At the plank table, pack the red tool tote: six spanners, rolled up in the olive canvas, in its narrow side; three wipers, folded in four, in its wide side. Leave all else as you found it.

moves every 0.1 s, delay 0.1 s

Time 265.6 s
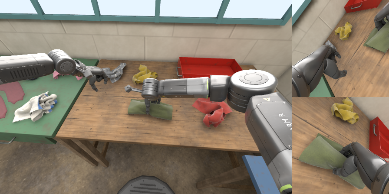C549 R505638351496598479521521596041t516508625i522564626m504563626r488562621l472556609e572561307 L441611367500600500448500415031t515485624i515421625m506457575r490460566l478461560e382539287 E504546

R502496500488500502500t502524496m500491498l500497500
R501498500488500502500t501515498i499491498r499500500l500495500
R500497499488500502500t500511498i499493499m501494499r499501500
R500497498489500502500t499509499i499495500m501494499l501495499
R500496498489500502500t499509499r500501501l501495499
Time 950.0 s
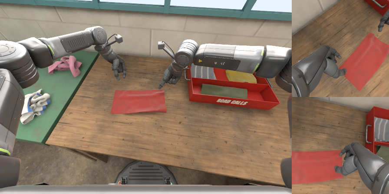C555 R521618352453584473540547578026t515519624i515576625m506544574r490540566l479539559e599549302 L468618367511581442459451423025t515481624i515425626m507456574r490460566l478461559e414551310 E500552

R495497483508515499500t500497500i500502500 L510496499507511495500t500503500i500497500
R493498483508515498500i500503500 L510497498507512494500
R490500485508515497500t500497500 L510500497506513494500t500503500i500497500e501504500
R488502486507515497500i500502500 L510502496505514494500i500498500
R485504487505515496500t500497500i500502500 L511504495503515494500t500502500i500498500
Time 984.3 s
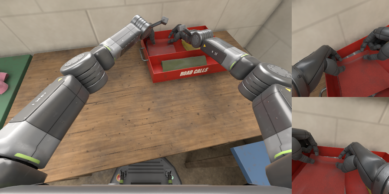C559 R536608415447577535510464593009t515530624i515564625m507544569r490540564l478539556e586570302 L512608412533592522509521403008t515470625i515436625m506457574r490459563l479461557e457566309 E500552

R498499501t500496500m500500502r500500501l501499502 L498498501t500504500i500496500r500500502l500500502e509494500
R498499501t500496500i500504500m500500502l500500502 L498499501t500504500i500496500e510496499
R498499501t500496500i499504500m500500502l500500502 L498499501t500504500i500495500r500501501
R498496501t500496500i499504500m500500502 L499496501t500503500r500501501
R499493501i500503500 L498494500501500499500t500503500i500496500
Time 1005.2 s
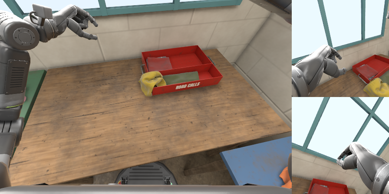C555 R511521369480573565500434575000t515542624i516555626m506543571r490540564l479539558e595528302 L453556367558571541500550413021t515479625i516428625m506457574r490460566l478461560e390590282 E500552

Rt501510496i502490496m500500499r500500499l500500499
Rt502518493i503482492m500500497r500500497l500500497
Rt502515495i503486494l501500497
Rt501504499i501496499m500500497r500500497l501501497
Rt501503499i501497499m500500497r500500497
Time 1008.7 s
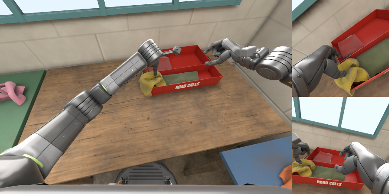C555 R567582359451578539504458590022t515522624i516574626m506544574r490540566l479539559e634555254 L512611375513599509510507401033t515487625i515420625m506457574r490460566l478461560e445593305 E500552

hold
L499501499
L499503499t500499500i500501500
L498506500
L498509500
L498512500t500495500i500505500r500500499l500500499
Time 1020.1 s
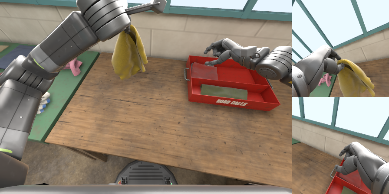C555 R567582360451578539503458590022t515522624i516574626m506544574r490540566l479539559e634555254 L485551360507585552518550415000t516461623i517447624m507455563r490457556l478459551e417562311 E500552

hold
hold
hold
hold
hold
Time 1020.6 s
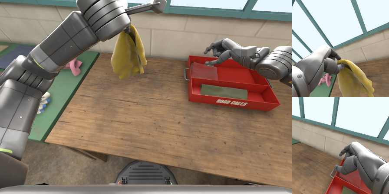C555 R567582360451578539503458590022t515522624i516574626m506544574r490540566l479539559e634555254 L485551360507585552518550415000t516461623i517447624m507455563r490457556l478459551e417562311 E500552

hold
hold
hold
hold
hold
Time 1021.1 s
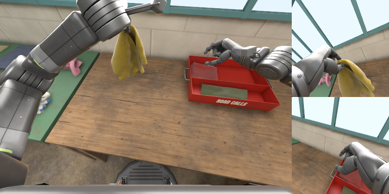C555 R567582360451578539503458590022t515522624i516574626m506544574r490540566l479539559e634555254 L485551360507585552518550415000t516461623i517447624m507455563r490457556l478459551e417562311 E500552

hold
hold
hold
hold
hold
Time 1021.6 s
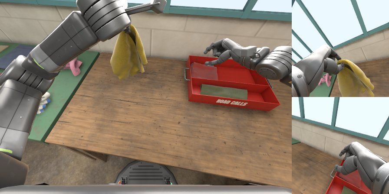C555 R567582360451578539503458590022t515522624i516574626m506544574r490540566l479539559e634555254 L485551360507585552518550415000t516461623i517447624m507455563r490457556l478459551e417562311 E500552

hold
hold
hold
hold
hold
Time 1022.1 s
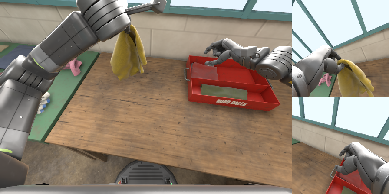C555 R567582360451578539503458590022t515522624i516574626m506544574r490540566l479539559e634555254 L485551360507585552518550415000t516461623i517447624m507455563r490457556l478459551e417562311 E500552

hold
hold
hold
hold
hold
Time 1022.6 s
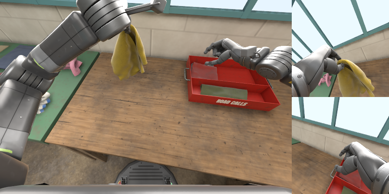C555 R567582360451578539503458590022t515522624i516574626m506544574r490540566l479539559e634555254 L485551360507585552518550415000t516461623i517447624m507455563r490457556l478459551e417562311 E500552

hold
hold
hold
hold
hold
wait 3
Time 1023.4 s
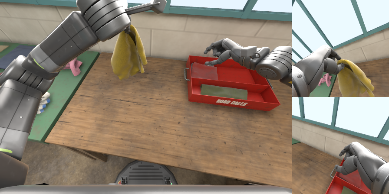C555 R567582360451578539503458590022t515522624i516574626m506544574r490540566l479539559e634555254 L485551360507585552518550415000t516461623i517447624m507455563r490457556l478459551e417562311 E500552

hold
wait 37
R495500497500499501500
R491502495499498502500
R483505492498497504500
R477507490497496505500 L499499499
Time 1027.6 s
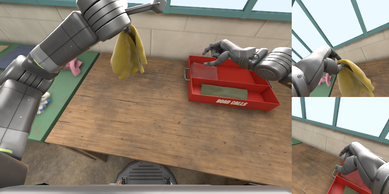C555 R565583358449578537503458591022t515522624i516574626m506544574r490540566l479539559e634556254 L485551360507585552518550415000t516461623i517447624m507455563r490457556l478459551e417562311 E500552

R471509487496495507500
R467510485496494508500
R466511485496494508500
R465511485496494508500
R466512486496494508500
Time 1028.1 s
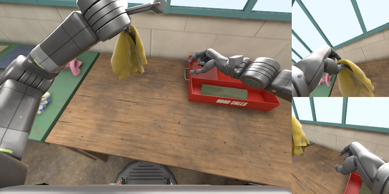C555 R549588352436572526499465594022t515522624i516574626m506544574r490540566l479539559e633559258 L485551360507585552518550415000t516461623i517447624m507455563r490457556l478459551e417562311 E500552

R468513487496494508500
R471515490495495508500
R475516492495495508500
R477518494496495508500
R478519495496496507500
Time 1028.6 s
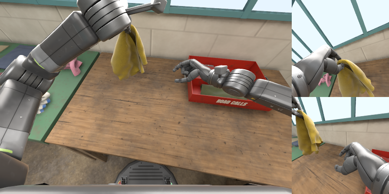C555 R533596346424563514494472596022t515522624i516574626m506544574r490540566l479539559e630566264 L485551360507585552518550415000t516461623i517447624m507455563r490457556l478459551e417562311 E500552

R479519496496496507500
R479518495496496507500
R479519495495496507500
R479518495495496507500
R481516497496496507500
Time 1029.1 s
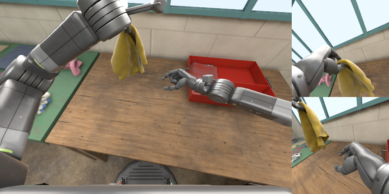C555 R522606344416554503490479597022t515522624i516574626m506544574r490540566l479539559e625574269 L485551360507585552518550415000t516461623i517447624m507455563r490457556l478459551e417562311 E500552

R484514497497497506500
R488509497498498504500
R492506497499498502500
R496503498
hold
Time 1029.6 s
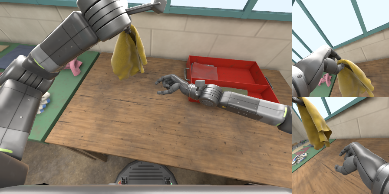C555 R516612343412547497487482598022t515522624i516574626m506544574r490540566l479539559e621578273 L485551360507585552518550415000t516461623i517447624m507455563r490457556l478459551e417562311 E500552

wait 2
L499499499500501500500
R499498500
L499498498500502500500
R500498500499500501500 L499497498500504500500
R500498500 L499497498500505500500
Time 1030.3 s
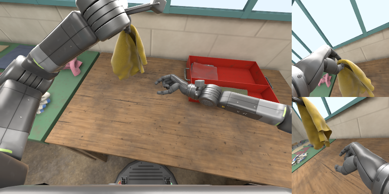C555 R516612343412547497487482598022t515522624i516574626m506544574r490540566l479539559e621578274 L485551360508585551516550415000t516461623i517447624m507455563r490457556l478459551e417562311 E500552

R500497501 L498497498500505500500
R500497501 L499497498500506499500
R500497501500500501500 L499497498500508499500
R500498501 L498496499501509500500
R500497502 L498495499501509500500
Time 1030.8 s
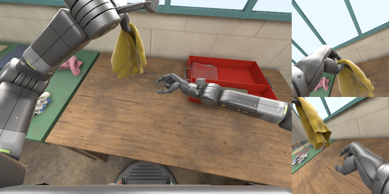C555 R516611344411545496487483598022t515522624i516574626m506544574r490540566l479539559e621576275 L485550359513586550507549413000t516461623i517447624m507455563r490457556l478459551e413564309 E500552

R501496502500501501500 L499495498500510500500
R501496502 L499495498500511500500
R501497502499500501500 L499495498500512499500
R501496503500500501500 L498495498500512499500
R501496502500500501500 L498495498500511500500
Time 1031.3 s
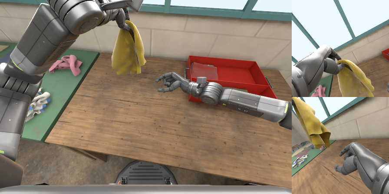C555 R517610345410544496488483598022t515522624i516574626m506544574r490540566l479539559e621574276 L485548359523585547491550414000t516461623i517447624m507455563r490457556l478459551e407565306 E500552

R500497501500500501500 L498495498500511500500
R501496502500500501500 L499495498500511500500
R501496502499500502500 L499496499500511500500
R501496503 L499495499500512499500
R501497503 L499495498500512499500e491499494
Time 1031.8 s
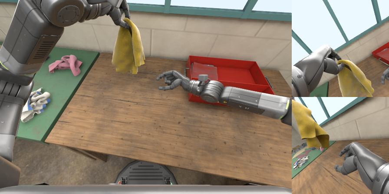C555 R518608347409541496488484598022t515522624i516574626m506544574r490540566l479539559e621572277 L485546358531586541473550417000t516461623i517447624m507455563r490457556l478459551e403566304 E500552

R500496502500500501500 L499495498501511500500
R500496501 L499495498501511500500
R501496502500501501500 L499495499500512500500
R501496503500501501500 L499495499500512500500
R501497502499500502500 L499495499500511499500
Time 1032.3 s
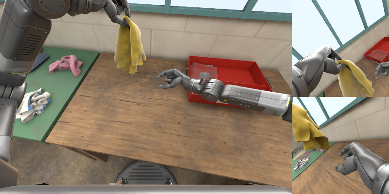C555 R518607348408540496489484598022t515522624i516574626m506544574r490540566l479539559e621570278 L486545358540585534457550425000t516461623i517447624m507455563r490457556l478459551e399566301 E500552

R501496502 L499496498500511499500
R501496502500500501500 L500496498500511500500
R501496502 L500495498500512500500
R501497502500500501500 L500494498500512500500
R501496502500500502500 L500495499500511500500
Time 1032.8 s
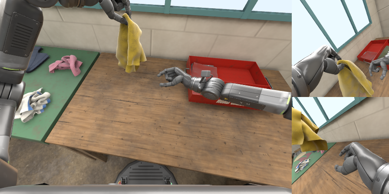C555 R519606350407538496490484598022t515522624i516574626m506544574r490540566l479539559e621568279 L486543357546585525442550435000t516461623i517447624m507455563r490457556l478459551e399566301 E500552

R501496502 L500495499500511500500
R501496502499501501500 L499495499500511500500
R501496502 L499495498500512500500
R501497502500500501500 L500496498500512500500
R501496503500500501500 L500495499500511500500
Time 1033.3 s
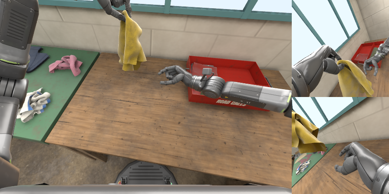C555 R520604352407535497491485598022t515522624i516574626m506544574r490540566l479539559e621567280 L486541357550585515430550449000t516461623i517447624m507455563r490457556l478459551e402566303 E500552

R501496502500500502500 L500495499500511500500
R501496502 L500495498500511500500
R501497502500500501500 L500495498500511500500
R501496502499500501500 L500495499500511500500
R501497501 L499496499500510500500
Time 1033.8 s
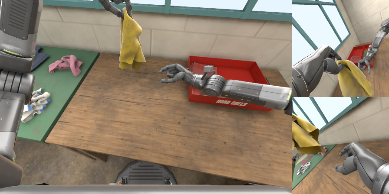C555 R520603353406533497491485598022t515522624i516574626m506544574r490540566l479539559e620565281 L486539356552585504421550464000t516461623i517447624m507455563r490457556l478459551e406565306 E500552

R501497501500501501500 L500496499500509500500
R500497501 L500496498500508500500
R500497501500500501500 L500497498500507500500
R500497501 L499497498500506500500
L499497499500504500500
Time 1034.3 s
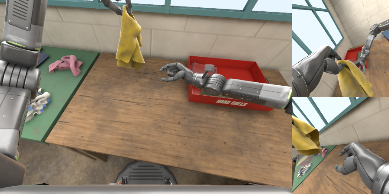C555 R521602354405531497492486599022t515522624i516574626m506544574r490540566l479539559e620564281 L486537356552585496416550477000t516461623i517447624m507455563r490457556l478459551e411562308 E500552

R500498500 L500497499500504500500
L500498499
L499499499500502500500
L499499499
hold
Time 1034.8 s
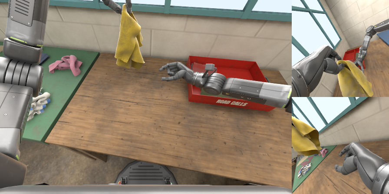C555 R521601355405531497492486599022t515522624i516574626m506544574r490540566l479539559e620564282 L486537356552585492415550482000t516461623i517447624m507455563r490457556l478459551e413561309 E500552

hold
hold
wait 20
R497497500500500502500
R493496500500501503500
R488495500501501505500
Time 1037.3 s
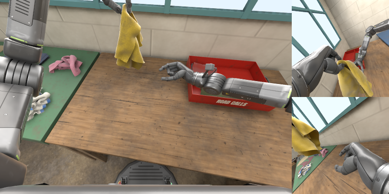C555 R521601355405530497492486599022t515522624i516574626m506544574r490540566l479539559e620564282 L486537356552585492415550482000t516461623i517447624m507455563r490457556l478459551e413561310 E500552

R483493500502501507500t500499500i499501500
R478492500503501509500e489531502
R476491500503501510500e487534501
R475491500502501510500
R477490501502501509500
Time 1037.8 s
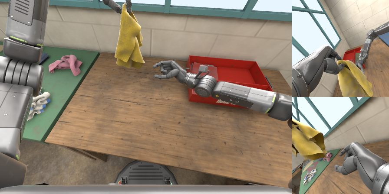C555 R511597356402518499496481598023t515521624i515574626m506544574r490540566l479539559e616576282 L486536356552585492415550482000t516461623i517447624m507455563r490457556l478459551e413561309 E500552

R478492500501501507500
R481493500501501504500
R484495500
R488496499
R491496499
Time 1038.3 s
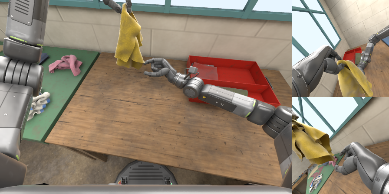C555 R501593357400508500499479598023t515521624i515574626m506544574r490540566l479539559e608588284 L486536356552585492415550482000t516461623i517447624m507455563r490457556l478459551e413561309 E500552

R494497499
hold
R499499499
hold
hold
hold
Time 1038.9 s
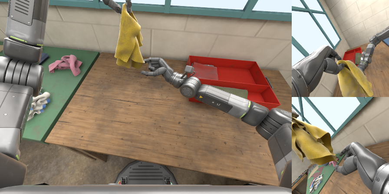C555 R498593357400507501499479598023t515521624i515574626m506544574r490540566l479539559e606591284 L486536356552585492415550482000t516461623i517447624m507455563r490457556l478459551e413561309 E500552

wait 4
R497498499
R494497499
R491497499i500499500
R490497499t501504499i501494499m500500499r500500499
R489497499t500502500i500497500m500500499r500501500
R491497499t500503500i500496500r500501500
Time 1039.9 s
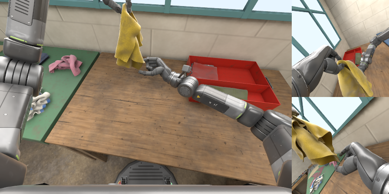C555 R495592357400507500499479598022t515522624i515573626m506543574r490540566l479539559e603594284 L486536356552585492415550482000t516461623i517447624m507455563r490457556l478459551e413561309 E500552

R493497499t501509499i501491498m500500498r500500498l500500498
Rt500499500i500499500m500500501r500499500l500500501
R499498499t500498501i500503501l500500501
Rr500500501l500500501
Rt500501500i500499500
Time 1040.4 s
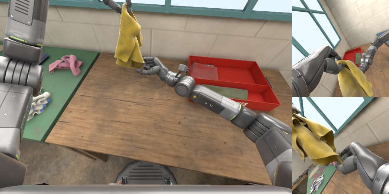C555 R492591357400507501499479598016t515525624i516569626m506543574r490540566l479539560e600598283 L486536356552585492415550482000t516461623i517447624m507455563r490457556l478459551e413561309 E500552

R499499499t501509498i501490498m500500499r500501499l500500499
Rt500502500i500498500m500501500r500500501l501500500
Rt500506499i500495499m500500499r500500499l500500499
Rt499498501i499502501m500500501r500500501l500500501
Rt500502500i500497499l500501500
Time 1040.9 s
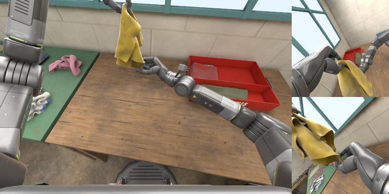C555 R492591357400507500499479598010t515530624i516565625m506544574r490540565l479539559e600598283 L486536356552585492415550482000t516461623i517447624m507455563r490457556l478459551e413561309 E500552

Rt501509498i501489497m500500498r500500498l500500498
Rt500500501i500501500m500501500r499500500l501500500
Rt499498501i499504501m500500501r500500501l500500501
Rt500502500i499500500m500500501r500500501l500500501
Rt500501500i499500500
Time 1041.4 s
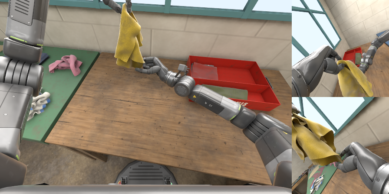C555 R492591357400507501499479598008t515531624i516564625m506544574r490540566l479539560e600598283 L486536356552585492415550482000t516461623i517447624m507455563r490457556l478459551e413561309 E500552

Rt500506499i500496499
Rt500510497i501492498m500500497r500500497l500500497
Rt499500501i500498501m500500501r500500501l501500500
Rt500502500i500499500m500500501r500501500
Rt500495502i500504502r500500502
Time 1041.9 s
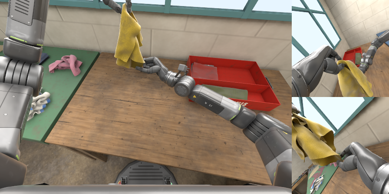C555 R492591357400507501499479598000t515537624i516558625m506543573r490540565l479539559e600598283 L486536356552585492415550482000t516461623i517447624m507455563r490457556l478459551e413561309 E500552

Ri500501501l500500501
hold
Rt500501500i500498500
Rt500507498i500494498m500500499r500500499l500500499
Rt500503500i500496500m499500500l500500499
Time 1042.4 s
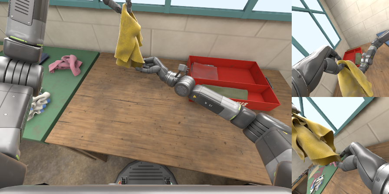C555 R492591357400507501499479598001t515535624i516559626m506544574r490540566l479539560e600598283 L486536356552585492415550482000t516461623i517447624m507455563r490457556l478459551e413561309 E500552

Rt500504500i501495500m500500501
Rm500500501
Rt500504500i501495499r500500501l500500501
Rt500505500i501494499
Rt500506500
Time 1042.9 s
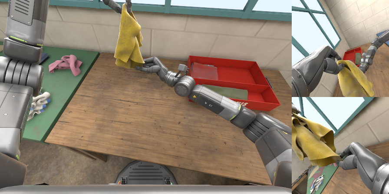C555 R492591357400507501499479598000t515539625i517555626m506544575r490540566l479539560e600598283 L486536356552585492415550482000t516461623i517447624m507455563r490457556l478459551e413561309 E500552

Rt500507499i501493498
Rt500508497i501492497m500500499r500500499l500500499
Rt501516494i502483494m500500497r500500497l501500498
Rt502523490i504475489l501500497
Rt503525490i505474489m500500497r500500497
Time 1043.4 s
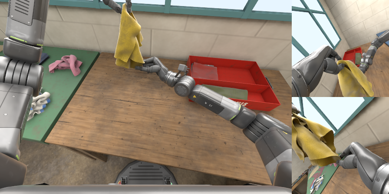C555 R492591357400507501499479598000t515540625i516554626m506544573r490540565l479539559e600598283 L486536356552585492415550482000t516461623i517447624m507455563r490457556l478459551e413561309 E500552

Rm500500497r500500497l501500497
Rm500500497r500500497
Rm500500497r500500497l500500498
Rm500500497r500500497l500500498
Rm500500497l500500498
